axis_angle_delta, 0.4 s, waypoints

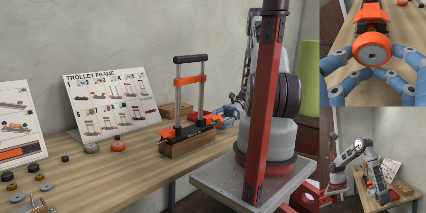R 608 -206 45, 0 94 -35, 100 0 0, 52, tips 18 -34 147, 18 34 147, -18 8 142, -18 -8 141. Base. Camera 14 660 426, 72 -63 -28, -66 -75 0

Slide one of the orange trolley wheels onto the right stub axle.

position: 0.0 2.5 0.0; rotation: 0.85 -0.52 -0.06 0.4; gripper: 3.6; thumb: 0.0 1.5 -0.3; index: 0.0 -2.4 -0.6; middle: 0.0 0.0 0.0; ring: 0.0 0.0 0.0
base: 0.0 0.0 0.0
